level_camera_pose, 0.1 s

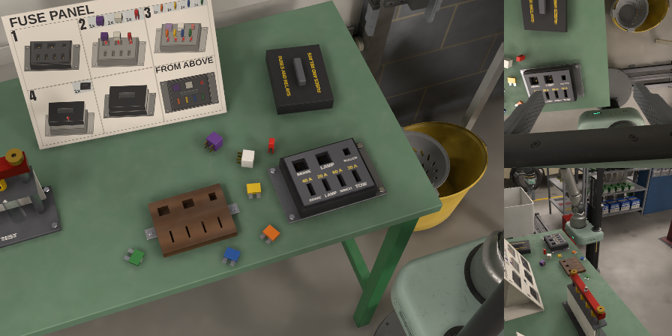R 293 1003 924, -2 100 1, 95 1 30, 110. Camera 2161, 2 86 52, 100 -2 0
R573751481498600501595501530110

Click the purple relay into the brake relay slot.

hold
